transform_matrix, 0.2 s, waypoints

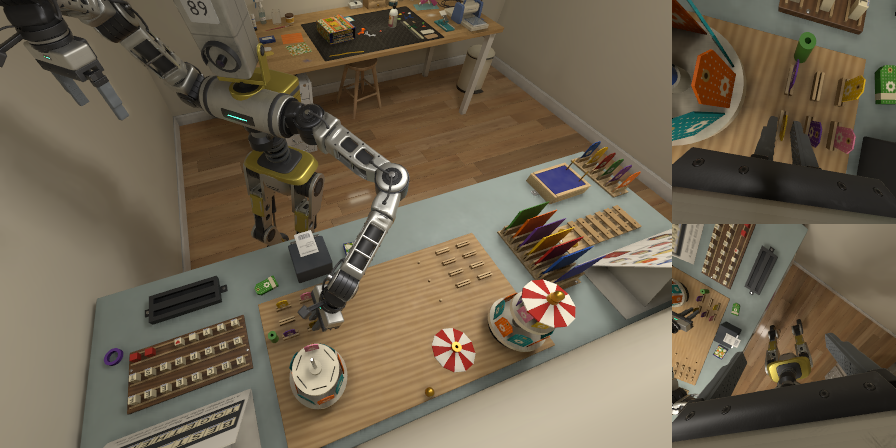R 398 -67 565, 0 0 -100, 0 -100 0, 110. L 477 433 58, 30 -29 -91, -70 -71 0, 20. Base. Camera 682 620 921, -51 -27 -82, -44 90 -2
right matrix: 1.000 -0.001 0.002 0.398 -0.001 -1.000 0.002 -0.067 0.002 -0.002 -1.000 0.565; gripper: 0.110
left matrix: 0.646 -0.704 0.295 0.477 -0.640 -0.710 -0.292 0.433 0.416 0.000 -0.910 0.058; gripper: 0.020
base: 0.000 0.000 0.000

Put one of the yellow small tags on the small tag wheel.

right matrix: 1.000 -0.001 0.002 0.397 -0.001 -1.000 0.002 -0.066 0.002 -0.002 -1.000 0.565
left matrix: 0.644 -0.703 0.302 0.477 -0.635 -0.711 -0.301 0.433 0.426 0.002 -0.905 0.054
base: 0.001 0.000 0.000
